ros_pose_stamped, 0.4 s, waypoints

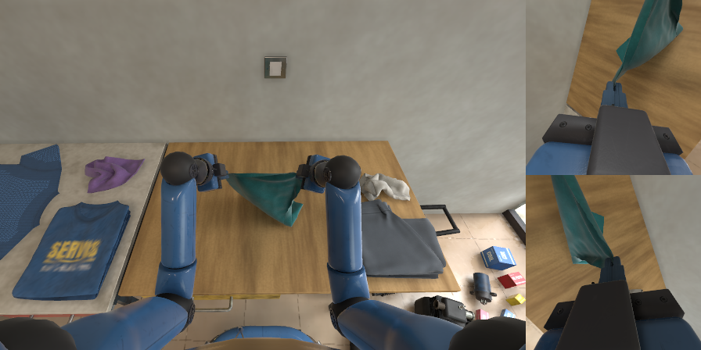R 555 -120 1082, 58 23 -78, 81 -24 54, 3. L 554 122 1084, 55 -26 -79, -83 -19 -52, 3. Base. Head 0 52. Camera 105 0 1652, 62 0 -78, 0 -100 0
right_pose: {position: {x: 0.5551, y: -0.1198, z: 1.0820}, orientation: {x: 0.723, y: 0.605, z: 0.316, w: 0.106}}
right_gripper: {position: 0.0030}
left_pose: {position: {x: 0.5539, y: 0.1224, z: 1.0839}, orientation: {x: -0.706, y: 0.632, z: -0.308, w: 0.092}}
left_gripper: {position: 0.0027}
base: {forward: 0.0000, left: 0.0000, turn_left: 0.000}
head: {pan: -0.001, tilt: 0.902}

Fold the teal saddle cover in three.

right_pose: {position: {x: 0.6198, y: -0.1209, z: 1.1387}, orientation: {x: 0.722, y: 0.596, z: 0.334, w: 0.108}}
right_gripper: {position: 0.0063}
left_pose: {position: {x: 0.6177, y: 0.1231, z: 1.1405}, orientation: {x: -0.710, y: 0.613, z: -0.332, w: 0.100}}
left_gripper: {position: 0.0048}
base: {forward: -0.0001, left: 0.0000, turn_left: 0.000}
head: {pan: -0.003, tilt: 0.903}
